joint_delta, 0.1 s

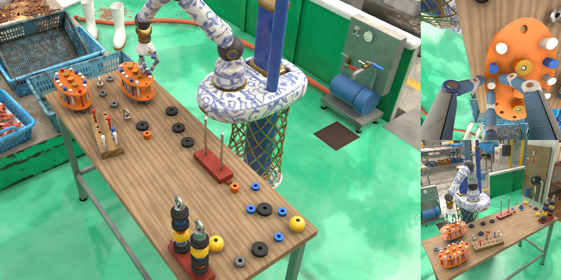R joints 28 34 -38 114 31 41 -50, 279 -360 150, 0 -2 -100, 82 -57 1, 29, tips 0 -21 146, 21 12 147, -19 11 147. Torso joints 578. Base. Camera 1098 1300 1326, -44 -60 -67, -82 58 1

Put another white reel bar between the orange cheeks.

R458470475493469534546499t500500500i498499500m500500500 B500500500
